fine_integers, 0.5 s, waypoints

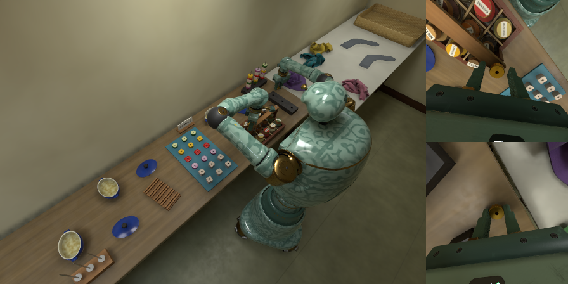R 542 -514 875, 0 -1 -100, -37 -93 1, 26. L 373 9 1020, -1 1 -100, -51 86 1, 44. Base. Camera -40 714 1958, 41 -41 -82, -68 -73 2
54200,-51401,87506,30791,-5830,66,2639,37337,886,101953,8259,-30262,-146,4401,0,0,0

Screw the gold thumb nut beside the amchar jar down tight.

54212,-51358,93088,30798,-5828,70,1641,37353,894,101949,8260,-30261,-146,4401,-2,4,1
